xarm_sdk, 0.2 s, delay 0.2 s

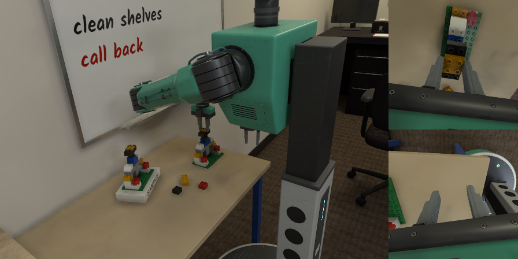R 244 -288 109, -1 1 -100, -97 -26 1, 44. L 455 -182 172, 0 0 -100, -100 -8 0, 31. Base. Camera -375 888 817, 58 -69 -43, -79 -62 -6
right.set_servo_cartesian([243.8, -288.3, 109.0, 179.5, 0.8, -74.9])
right.set_gripper_position(339)
left.set_servo_cartesian([454.6, -182.2, 172.5, -179.9, 0.0, -85.6])
left.set_gripper_position(239)
base.move(0.0, 0.0, 0.0)

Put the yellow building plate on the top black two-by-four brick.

right.set_servo_cartesian([243.3, -288.3, 108.9, 179.5, 0.8, -74.9])
left.set_servo_cartesian([454.3, -183.0, 172.7, -179.9, 0.0, -85.6])
left.set_gripper_position(339)
base.move(-0.1, 0.0, 0.0)
